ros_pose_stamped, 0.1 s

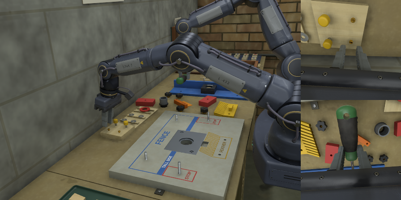R 504 -193 159, 0 0 -100, 100 1 0, 25. L 714 155 58, 21 -2 -98, 7 100 0, 22. Base. Camera 140 957 503, 40 -85 -35, -91 -41 -6
right_pose: {position: {x: 0.5041, y: -0.1931, z: 0.1589}, orientation: {x: -0.705, y: -0.709, z: 0.000, w: 0.002}}
right_gripper: {position: 0.0255}
left_pose: {position: {x: 0.7141, y: 0.1555, z: 0.0577}, orientation: {x: 0.036, y: 0.994, z: -0.005, w: 0.104}}
left_gripper: {position: 0.0219}
base: {forward: 0.0000, left: 0.0000, turn_left: 0.000}

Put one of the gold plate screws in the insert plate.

right_pose: {position: {x: 0.5042, y: -0.1932, z: 0.1590}, orientation: {x: -0.705, y: -0.709, z: 0.000, w: 0.002}}
right_gripper: {position: 0.0000}
left_pose: {position: {x: 0.7137, y: 0.1546, z: 0.0456}, orientation: {x: 0.036, y: 0.994, z: -0.005, w: 0.103}}
base: {forward: 0.0000, left: 0.0002, turn_left: 0.000}
